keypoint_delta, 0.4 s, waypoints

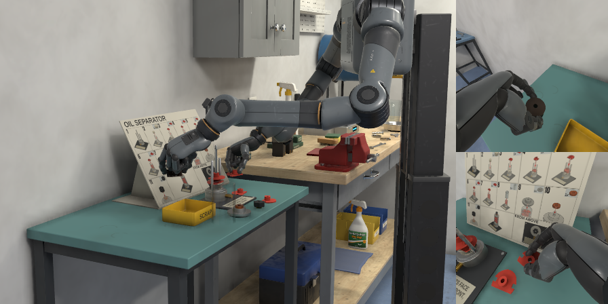R 26 434 2100, -15 80 -59, -92 10 37, 4, tips 15 32 123, 25 60 125, 6 44 68, -13 40 60. L -138 328 1581, -20 86 46, 86 -6 50, 21, tips 17 -21 123, 26 -72 125, 6 -45 63, -14 -43 56. Base. Camera 502, 0 17 98, 100 0 0

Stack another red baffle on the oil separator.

R469425454515501500522500492t504515495i499486495m500500496r500501498 L500500500486502492512500507t502487497i499512497m500500500r500500500
